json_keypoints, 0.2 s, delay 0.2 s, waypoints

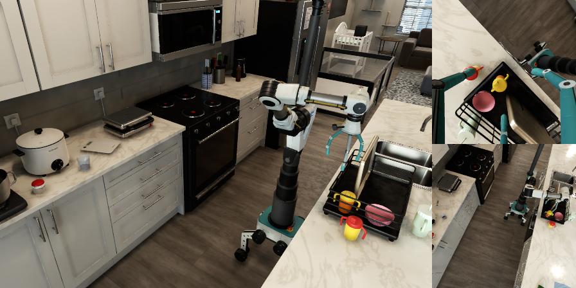R 368 -352 318, -1 0 -100, -31 95 0, 137, tips 0 -76 200, 64 37 201, -64 37 201. Base. Camera 619 -1681 1051, -52 71 -48, 80 60 3
{"arm": {"points": [369.4, -351.8, 437.5, 392.3, -427.0, 317.5, 343.9, -277.4, 317.6], "thumb": [0.0, -76.4, 200.3], "index": [64.3, 37.2, 201.0], "middle": [-64.3, 37.2, 201.0]}, "base": [0.0, 0.0, 0.000]}

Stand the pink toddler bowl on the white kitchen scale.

{"arm": {"points": [465.6, -316.0, 377.5, 513.6, -380.2, 257.6, 418.4, -251.4, 257.5], "thumb": [0.0, -76.6, 199.8], "index": [66.4, 38.4, 199.2], "middle": [-66.3, 38.4, 199.2]}, "base": [0.1, 0.4, 0.000]}
